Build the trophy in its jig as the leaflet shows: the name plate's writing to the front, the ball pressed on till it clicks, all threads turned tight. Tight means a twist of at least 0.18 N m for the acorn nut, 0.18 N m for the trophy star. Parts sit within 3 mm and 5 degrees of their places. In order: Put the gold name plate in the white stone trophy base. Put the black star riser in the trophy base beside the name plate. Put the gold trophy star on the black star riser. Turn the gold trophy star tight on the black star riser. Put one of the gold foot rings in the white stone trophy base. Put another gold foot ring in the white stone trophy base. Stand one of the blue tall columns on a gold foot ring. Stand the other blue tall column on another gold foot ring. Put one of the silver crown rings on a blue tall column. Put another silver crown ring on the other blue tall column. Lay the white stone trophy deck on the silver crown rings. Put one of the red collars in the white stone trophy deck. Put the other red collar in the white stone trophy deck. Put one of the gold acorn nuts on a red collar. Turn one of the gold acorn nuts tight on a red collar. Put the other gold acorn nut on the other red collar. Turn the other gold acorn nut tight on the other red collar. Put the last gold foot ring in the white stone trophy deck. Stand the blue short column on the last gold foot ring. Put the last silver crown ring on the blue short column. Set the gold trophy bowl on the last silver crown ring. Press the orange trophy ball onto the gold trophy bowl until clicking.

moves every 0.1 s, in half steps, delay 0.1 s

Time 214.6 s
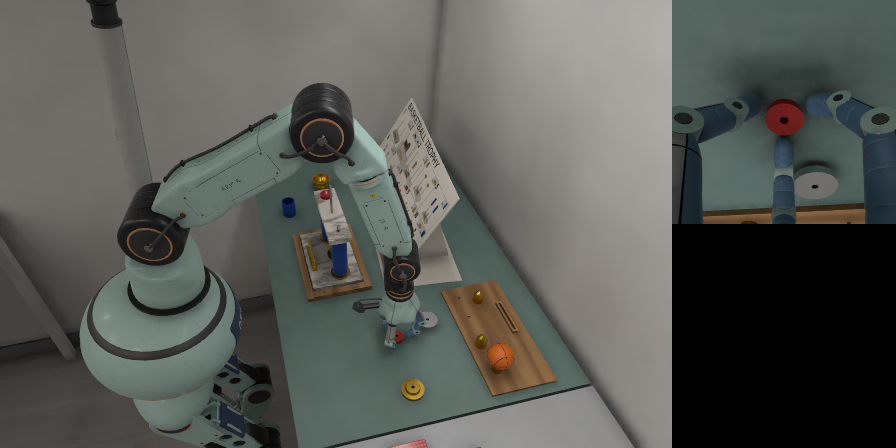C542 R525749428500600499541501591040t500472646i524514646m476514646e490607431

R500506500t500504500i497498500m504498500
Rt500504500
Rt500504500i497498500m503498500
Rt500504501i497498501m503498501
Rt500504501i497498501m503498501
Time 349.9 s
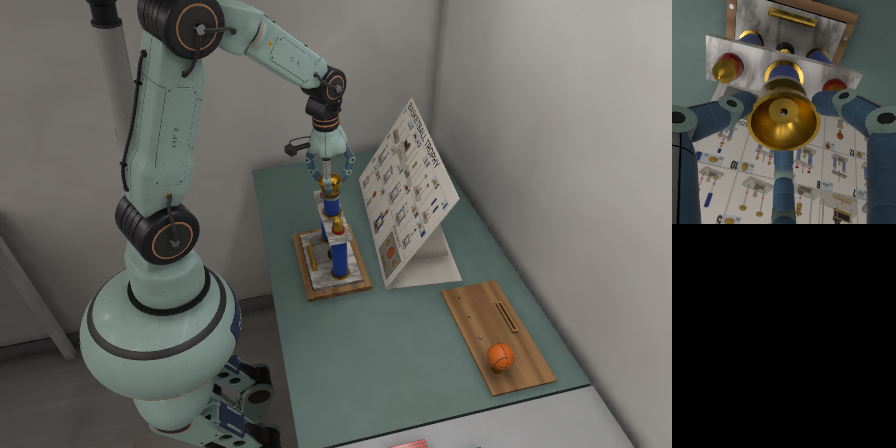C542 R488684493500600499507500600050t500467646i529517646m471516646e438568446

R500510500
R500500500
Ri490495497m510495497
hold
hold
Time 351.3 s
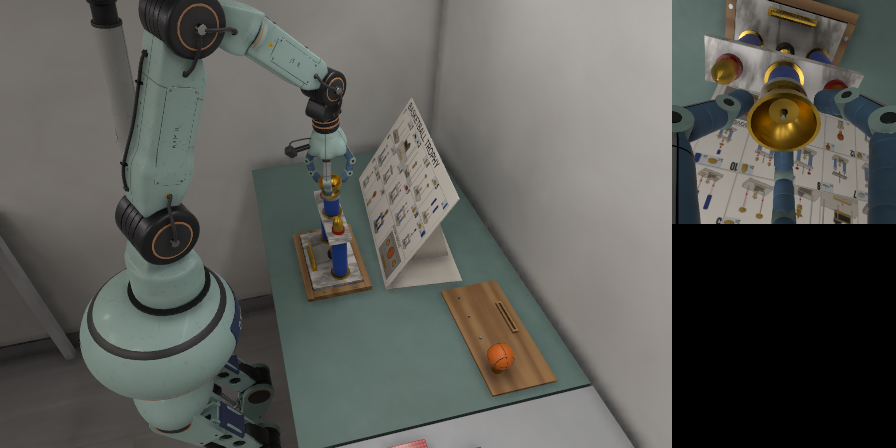C542 R488685493500600500507500600056t500464646i531518647m469518646e438569446

Ri502501500
hold
hold
R500482500t500498500i502501500m498501500
R503462498
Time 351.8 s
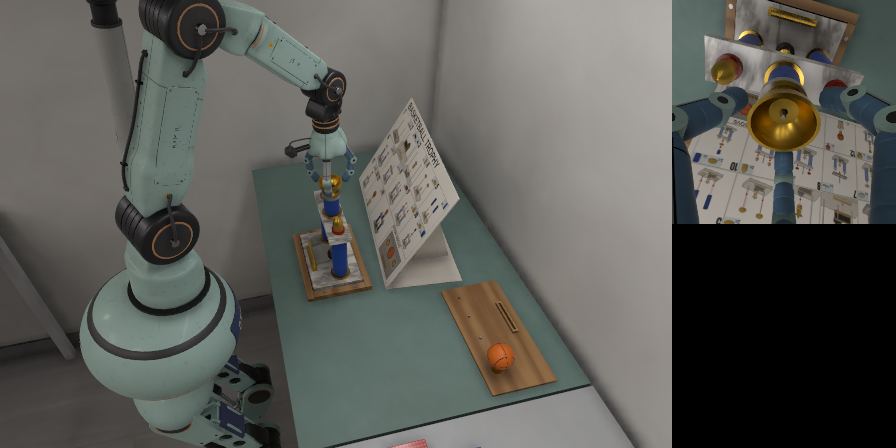C542 R488684493500600499507500600064t500460646i534520647m465520646e438569447

R512450489
R525448476
R547464456
R565486436
R579508424
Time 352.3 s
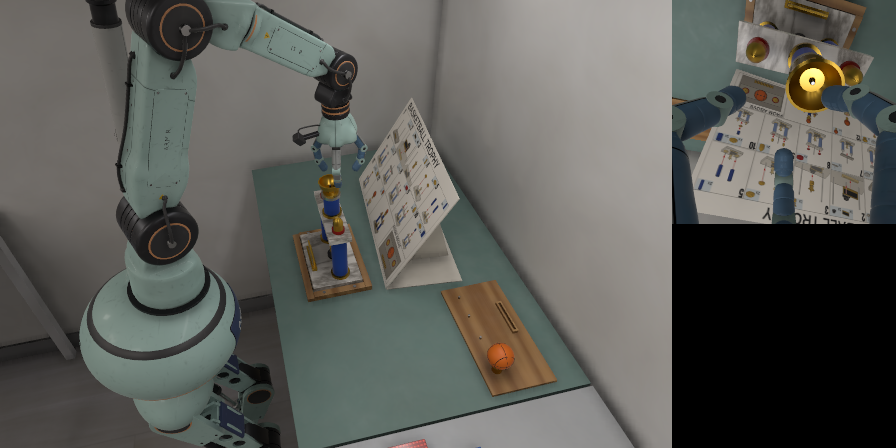C542 R496673486500600500507500600068t500458646i536521646m464521646e435567442

R586524417498500501500
R590534415
R588540416
R585546418
R586550417
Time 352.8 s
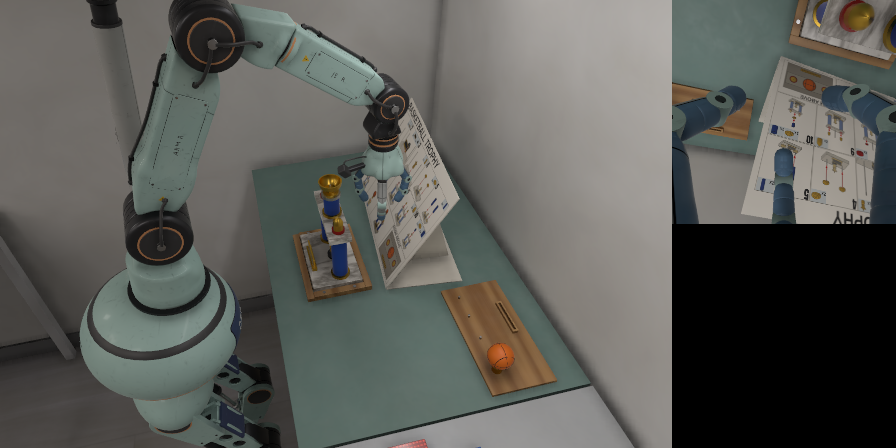C542 R519680463499600500507500600068t500458646i536521646m464521646e448571440

R585552418
R583554419
R581554420
R583556419
R582558422
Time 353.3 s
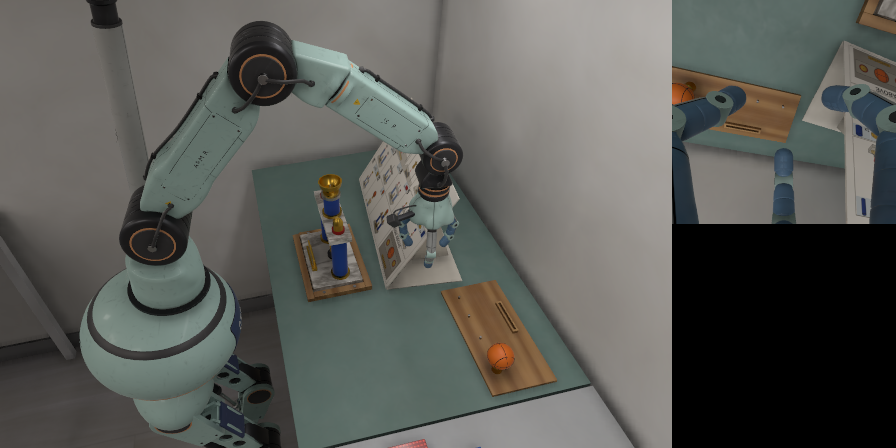C542 R542695441499600500507500600068t500458646i536521646m464521646e468583436

R581560423
R581560423
R581560423
R576560427
R570556433
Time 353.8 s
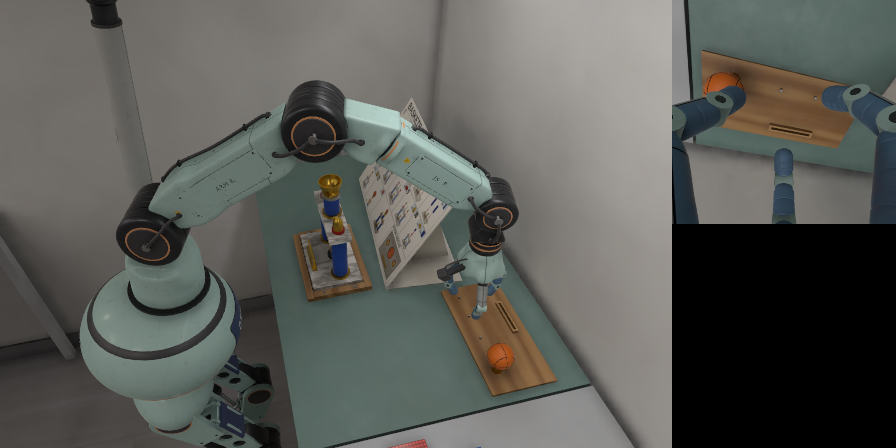C542 R564710419499600500507500600068t500458646i536521646m464521646e487604426

R563550443
R551542453
R536530468
R524520479
R512510489
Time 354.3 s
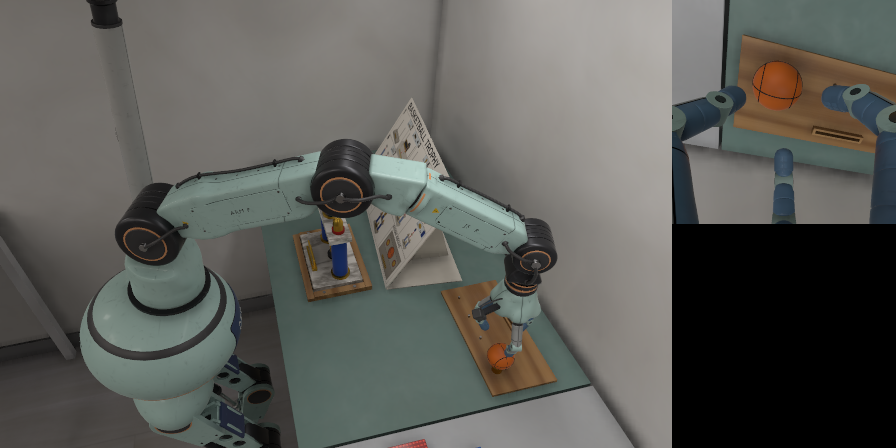C542 R578721406499600500507500600068t500458646i536521646m464521646e498626418

hold
hold
R499500503500500500500
hold
R500504500
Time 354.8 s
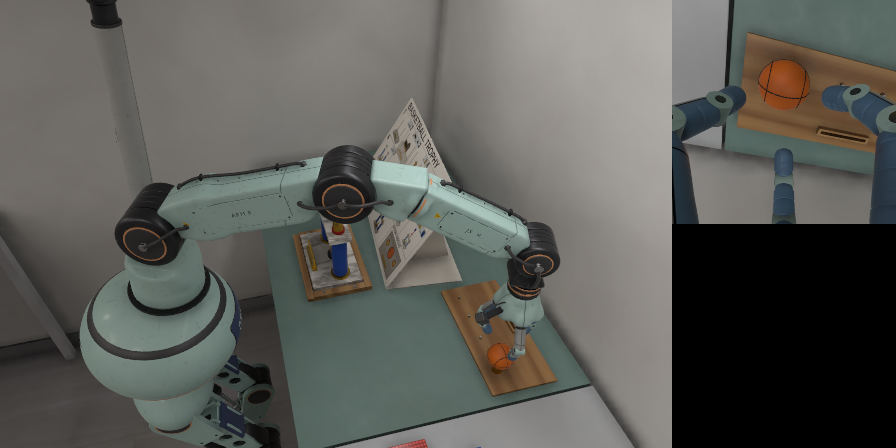C542 R579722405499600500507500600068t500458646i536521646m464521646e499629417

R496522498
R492542496
R493552497
R497556499
R500546500
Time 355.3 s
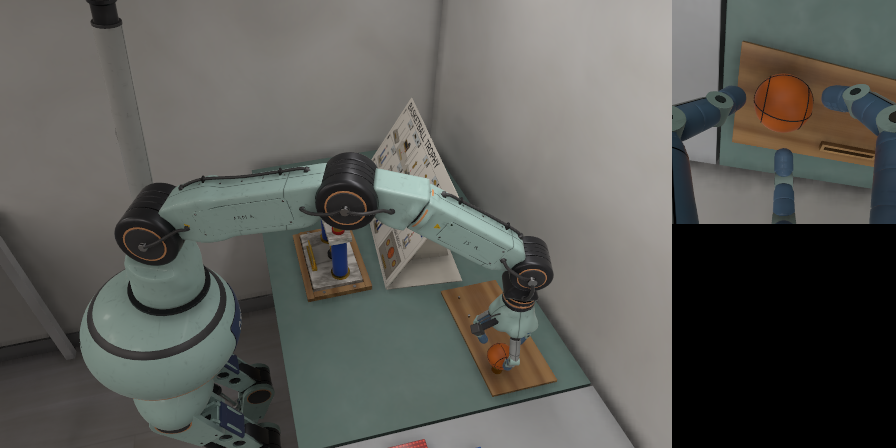C542 R577731404499600500507500600068t500458646i536521646m464521646e500632417

R500532500
R500514500
hold
hold
Rt500504500i496497500m504498500
hold
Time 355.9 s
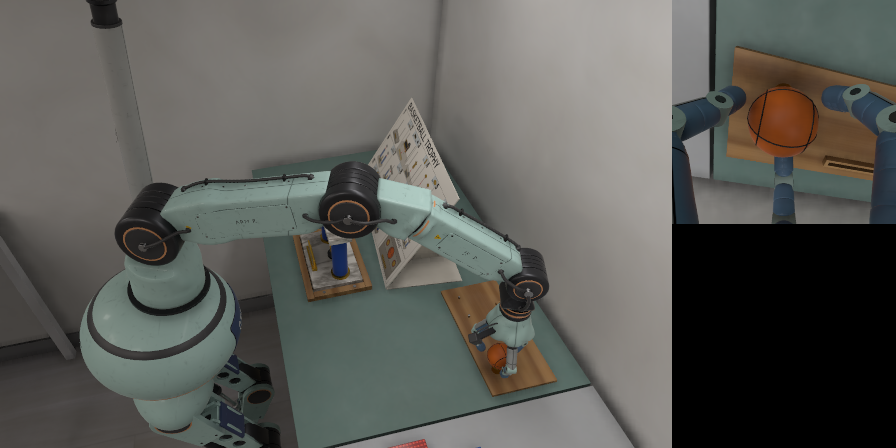C542 R577737404499600500507500600068t500458646i536521646m464521646e501637417

Rt500504500m504498500
Rt500504500i496498500m504498500
Rt500504500i496498500m504498500
Rt500504500i496498500m504498500
Rt500504500i496498500m504498500
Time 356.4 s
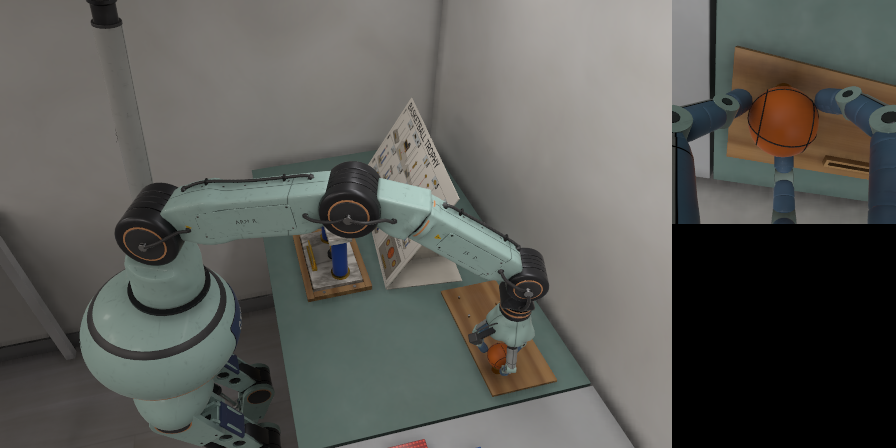C542 R578737404499600500507500600056t500464646i531518647m469518646e501637417

Rt500499500i501500500m501499500
Rt500509498i487493496m512493496
Rt500520493i475485488m524486489
Rt500528489i466480481m533481482
hold
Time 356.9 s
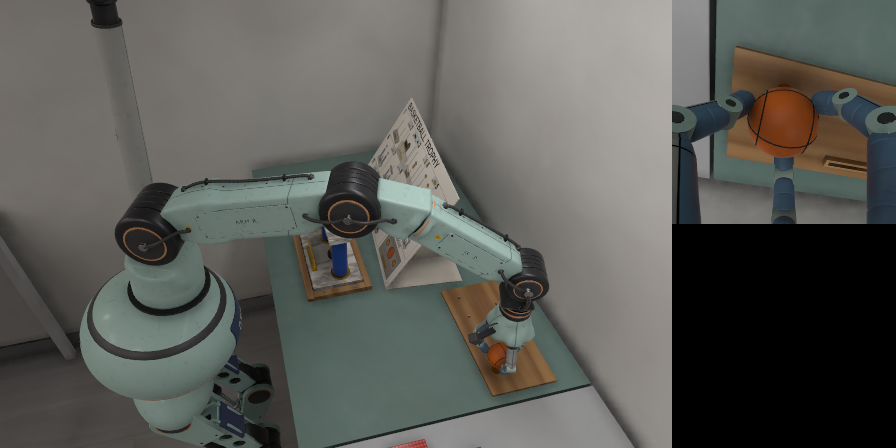C542 R578737404499600500507500600050t500466646i528516646m472516646e501637417

Ri468481482m531482483
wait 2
R500484500
R498464501
R491440508
R482420520
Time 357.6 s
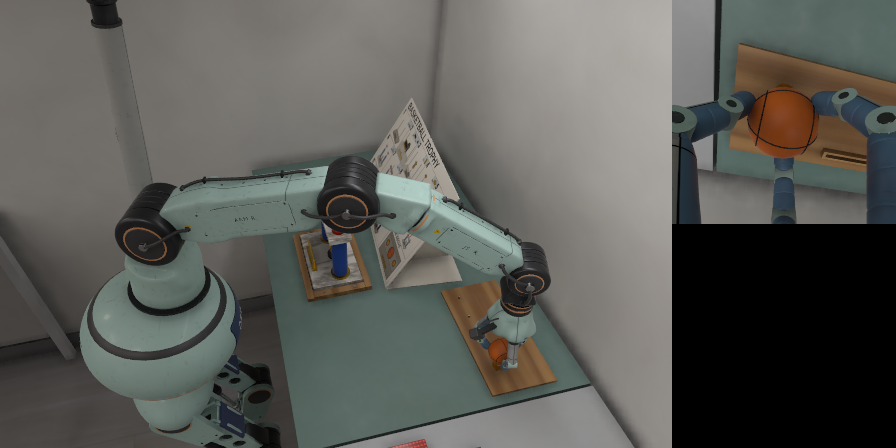C542 R577732405500600500507500600049t500467646i528516646m472516646e500634417

R466410535
R452408550
R443412558
R437418564
R432424568
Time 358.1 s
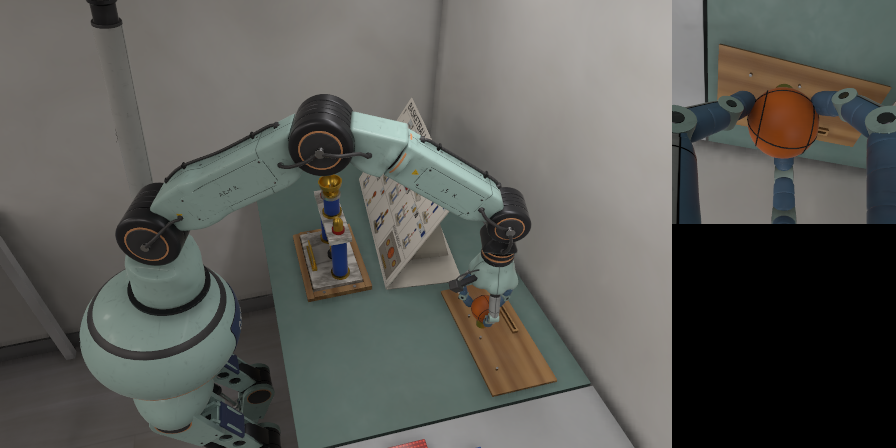C542 R566708417500600500507500600049t500467646i528516646m472516646e490608423

R430428572
R429432573
R427436574
R427440574
R426440577
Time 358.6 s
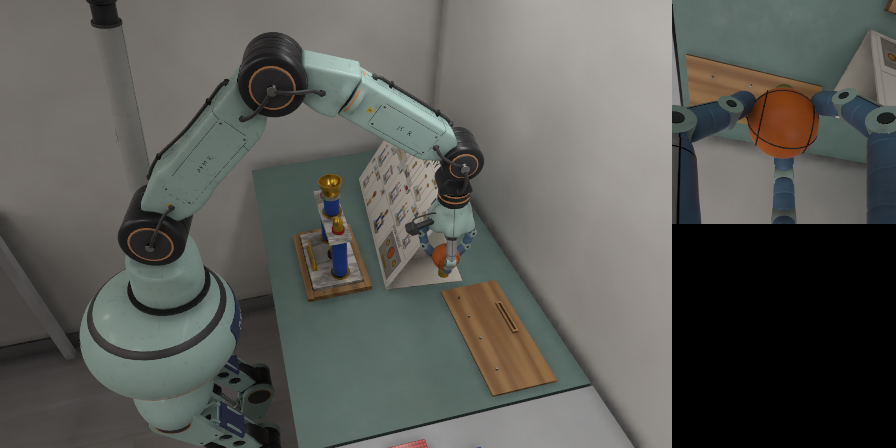C542 R546689437500600499507501600049t500467646i528516646m472516646e472586432

R426444577
R423446579
R422448580
R422450580
R423454582
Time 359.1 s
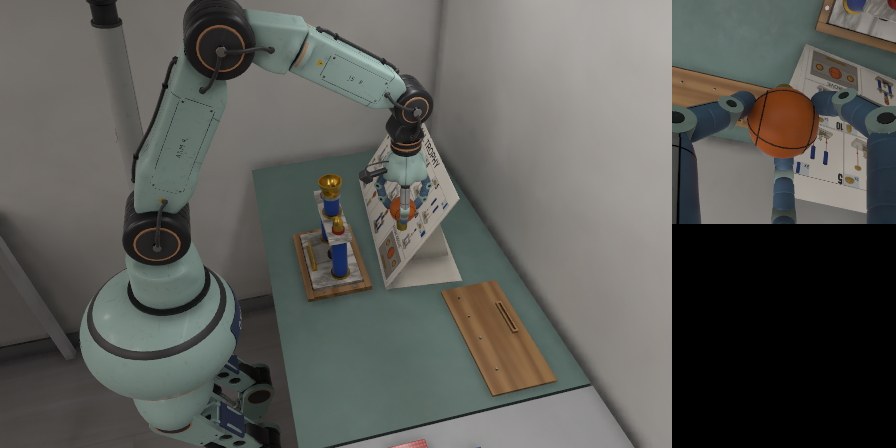C542 R525674458500600499507501600049t500467646i528516646m472516646e453573438

R423458582
R419460584
R419466584
R420472581
R427482574
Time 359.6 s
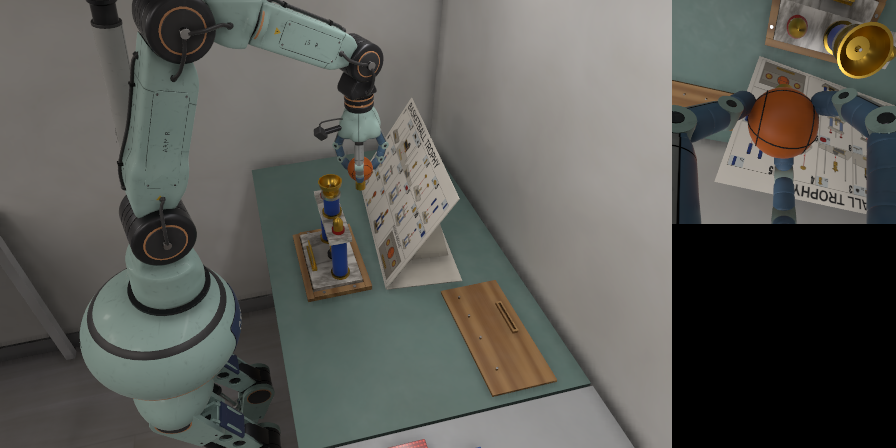C542 R504664480500600499507501600049t500467646i528516646m472516646e437567440

R441496562t500526489i469480483
R453510549
R469518533
R484520518503498501500
R494514509
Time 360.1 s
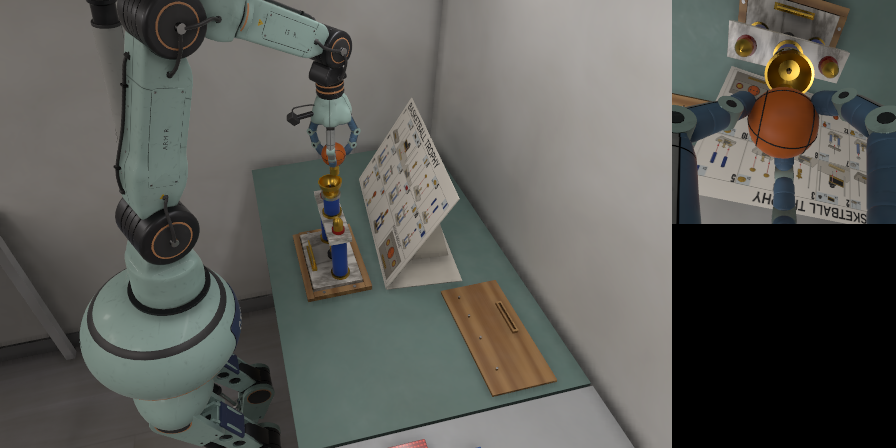C542 R491665494500600499507501600049t500467646i528516646m473516646e433566441

hold
R500500500
R500500500
hold
R497504499
R496508498
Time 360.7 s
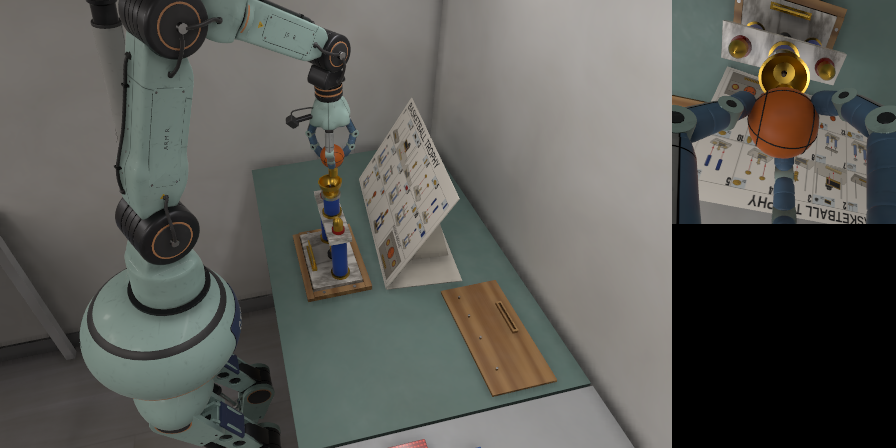C542 R491666494500600500506500600049t500467646i528516646m473516646e433566442

R495508496
R493508497
R493508497
R495508496
R496508498
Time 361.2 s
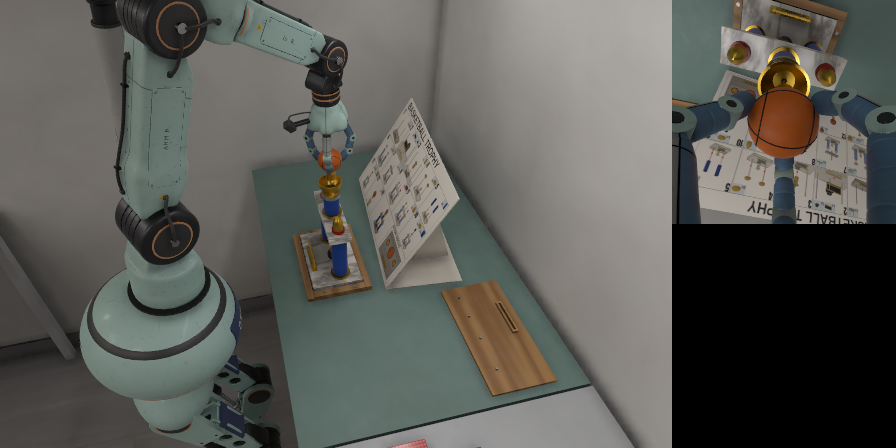C542 R489669493500600500506500600049t500467646i528516646m473516646e433566441

R496508498
R496510498
R499510498
R500510500
R500510500
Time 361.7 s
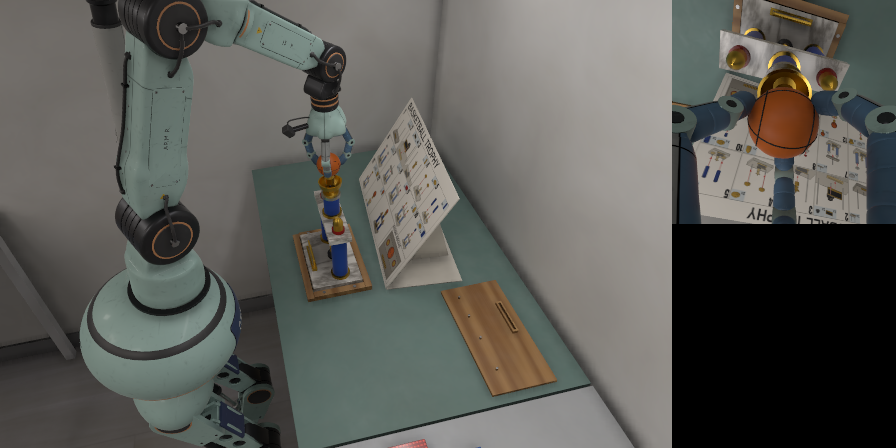C542 R488672493500600500506500600049t500467646i528516646m473516646e433566442

R500508500
R500508500
R500510500
R500510500
R500508500
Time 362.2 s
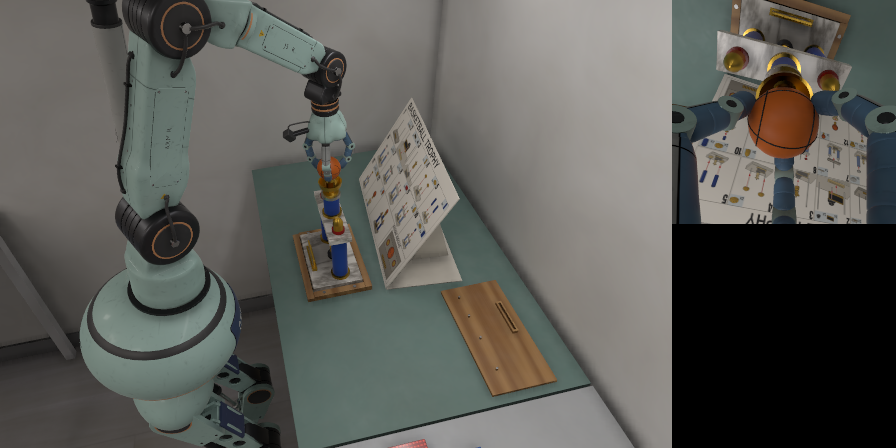C542 R488674493500600500506500600049t500467646i528516646m473516646e434566442

R500508500
R500510500
R500510500
R500500500
hold
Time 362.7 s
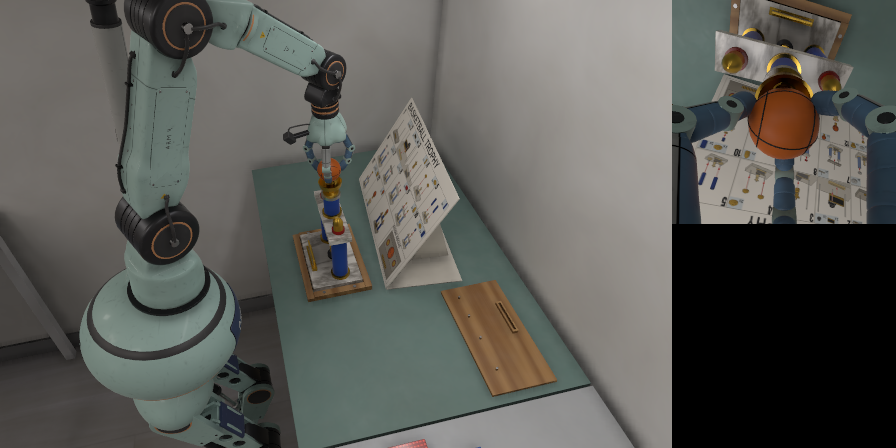C542 R488675493500600500506500600049t500467646i529516646m473516646e435567443

hold
Rt500526489m530481484
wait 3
R500502500
R500506500
R500508500
R500510500
R500512500
R500514500
R500516500
R500518500t500525490i468482483m531482483
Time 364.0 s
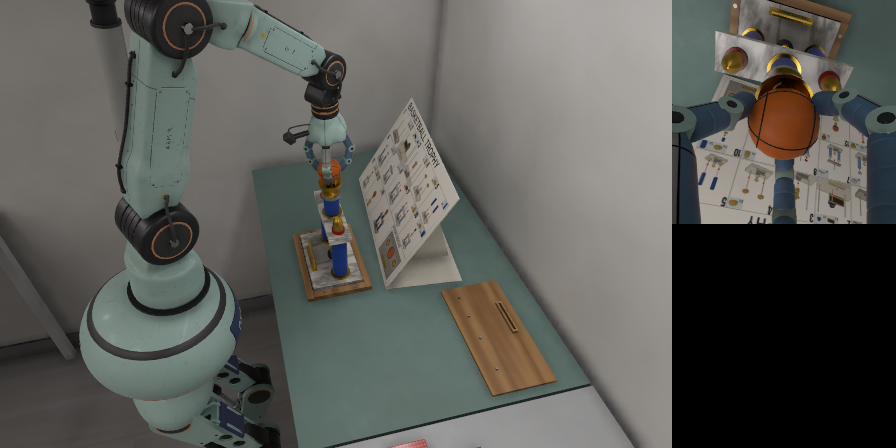C542 R488676493500600500506500600049t500467645i528516646m473516645e435567443

hold
hold
R500512500
R500508500
R500506500
R500502500
R500498500
R500496500
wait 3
R500500500t500519493i475485488m524485488
Rt500507498i491495497m509495497
Rt500499500i501501500m499500500
Rt500497500i502502500m498502500
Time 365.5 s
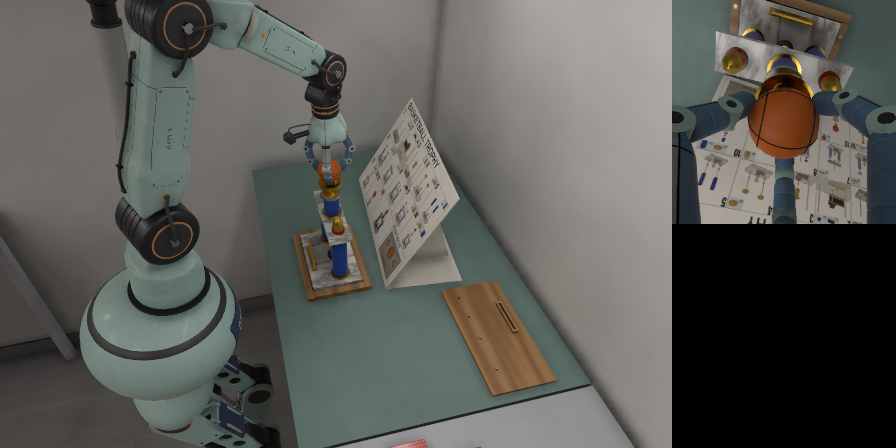C542 R488675493500600500506500600051t500466646i529517646m472517646e434567443

Rt500496500i503502500m497502500
hold
Rt500499500
Rt500499500i502501500m497501500
hold
Rt500499501
Rt500499501m499500501
Rm499500501
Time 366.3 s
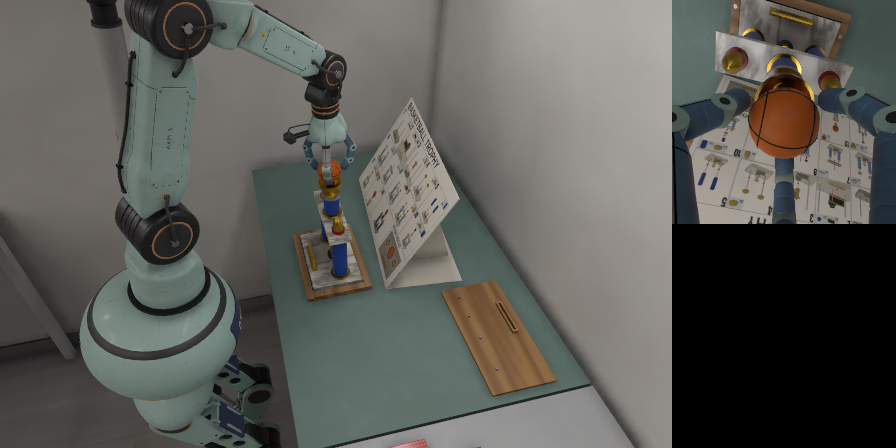C542 R488675493500600500506500600062t500461647i534520646m466520646e434567443

Rt500499500
R500496500
R500480500
R500460500
R497440499
R493432500
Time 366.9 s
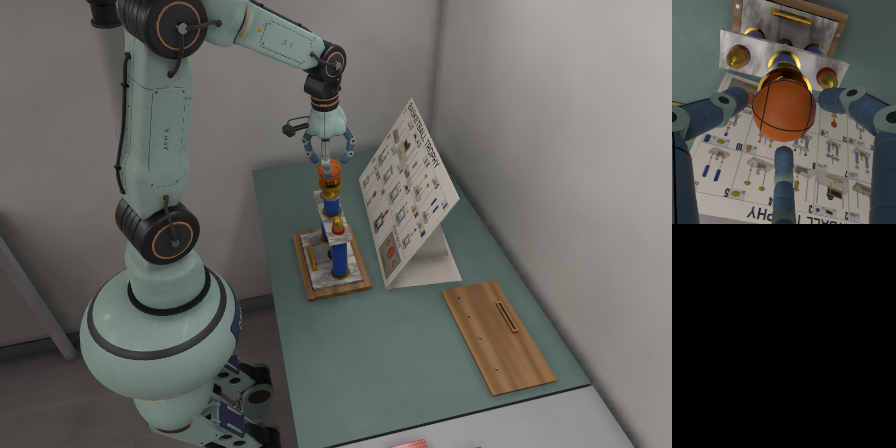C542 R488669493500600500506500600063t500460646i534520646m466520647e433566441

R479442502498500501500
R463462503
R440490505
R421516505
R414540505500498500500
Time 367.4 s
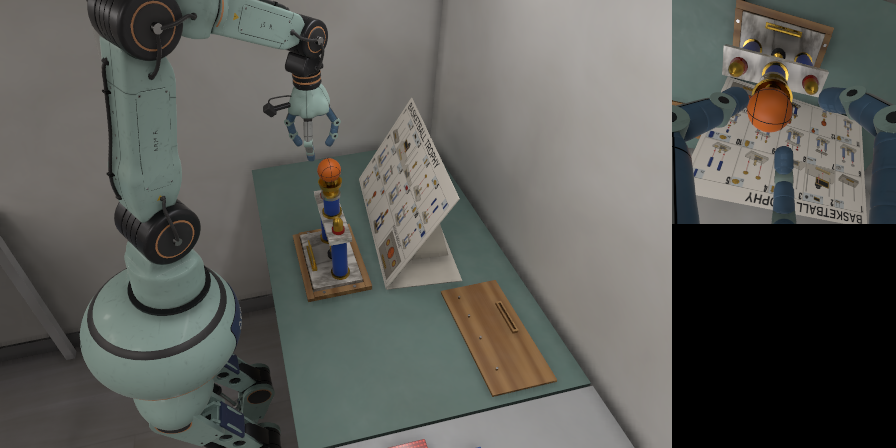C542 R478659494500600499506501600063t500460646i534520646m466520647e425564435

R411558508
R422564507501498502500
R437564504
R455560502
R472550502
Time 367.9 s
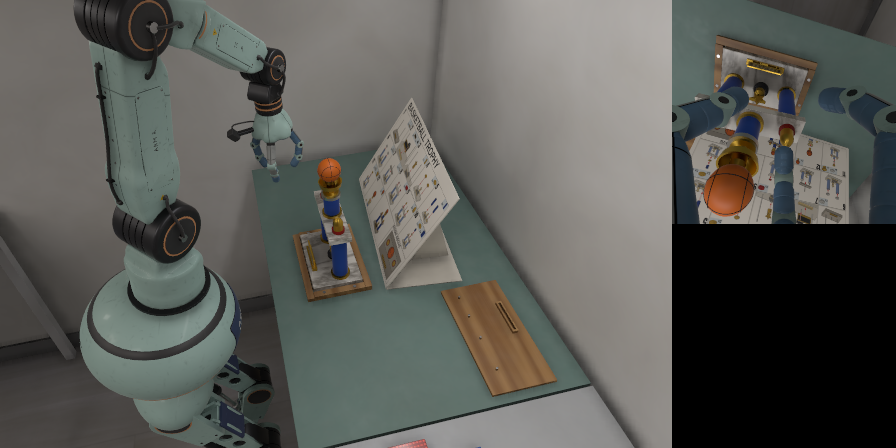C542 R457676495500600499505501600063t500460646i534520646m466520647e422563433

R488528501
hold
hold
R500500500
hold
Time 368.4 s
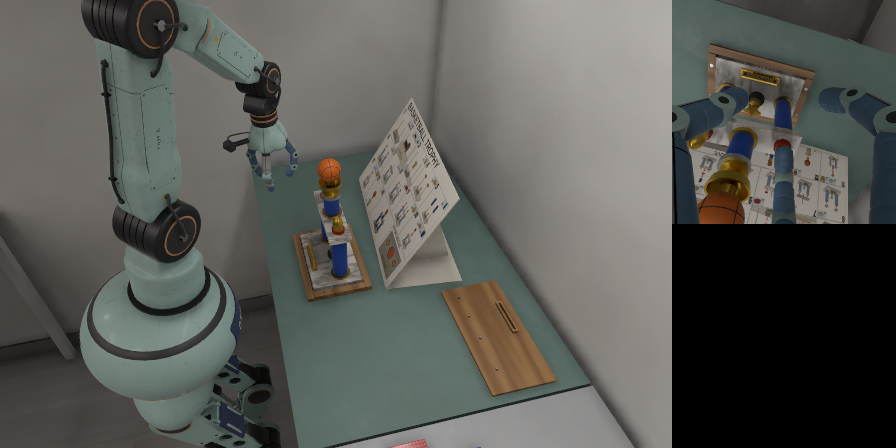C542 R454681495500600500505500600063t500460646i534520646m466520647e423563436

hold
hold
hold
hold
hold
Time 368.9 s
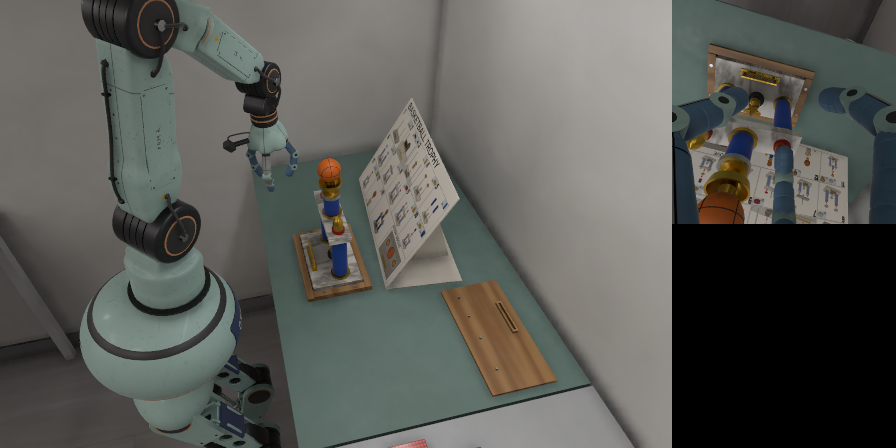C542 R454681495500600500505500600063t500460646i534520646m466520647e423563436

hold
hold
hold
hold
hold
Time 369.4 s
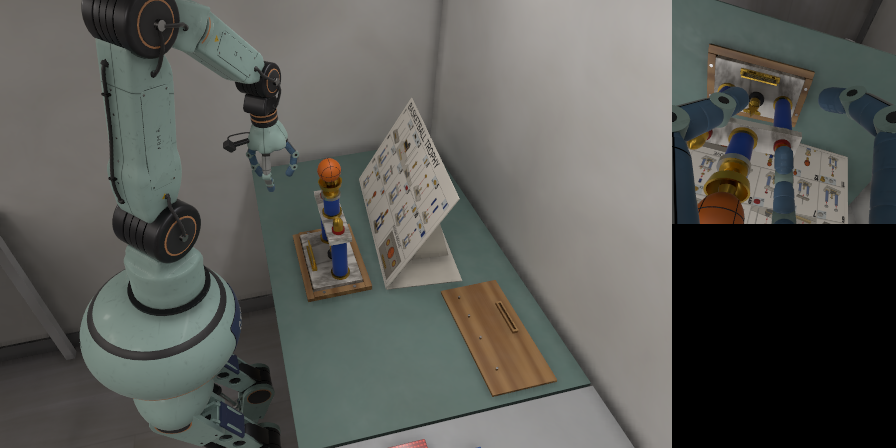C542 R454681495500600500505500600063t500460646i534520646m466520647e424563436

done
